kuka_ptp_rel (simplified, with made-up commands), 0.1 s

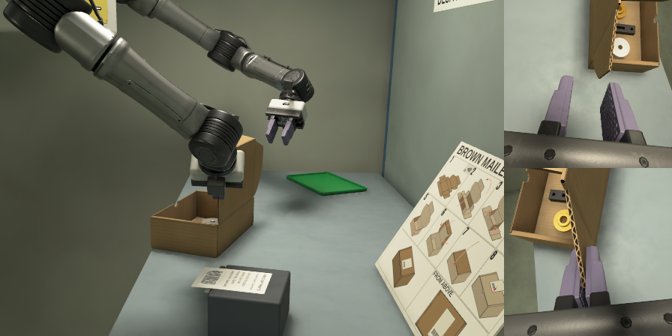R joints 70 29 -114 61 -33 57 69, 534 -156 984, -28 66 -69, 93 37 -3, 2. L joints 46 44 -65 80 108 -61 -77, 527 205 1034, -5 -72 -69, -100 4 3, 32. Torso joints 573. Base. Camera 971 -1062 1253, -37 90 -22, 92 38 2

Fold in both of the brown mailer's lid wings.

R: PTP_REL {A1 0.00, A2 0.04, A3 -0.01, A4 0.07, A5 -0.01, A6 -0.03, A7 0.02}
R: GRIP(0.0)
L: PTP_REL {A1 -0.03, A2 0.02, A3 0.00, A4 0.05, A5 -0.01, A6 0.02, A7 0.03}
